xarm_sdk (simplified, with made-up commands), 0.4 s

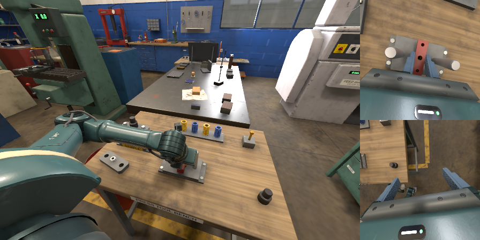R 418 -280 243, 40 16 -90, 38 -92 0, 110. L 410 208 54, 48 10 -87, 24 -97 2, 26. Base. Camera 106 45 489, 71 41 -57, 50 -86 0
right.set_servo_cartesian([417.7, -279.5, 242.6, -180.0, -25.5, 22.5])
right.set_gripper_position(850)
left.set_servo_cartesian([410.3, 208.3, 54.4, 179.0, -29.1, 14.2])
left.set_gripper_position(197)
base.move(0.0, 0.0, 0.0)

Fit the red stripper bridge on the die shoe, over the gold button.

right.set_servo_cartesian([417.4, -279.8, 242.7, -180.0, -25.5, 22.5])
left.set_servo_cartesian([410.0, 208.0, 49.5, 179.0, -29.1, 14.2])
left.set_gripper_position(120)
base.move(-0.1, 0.0, 0.0)
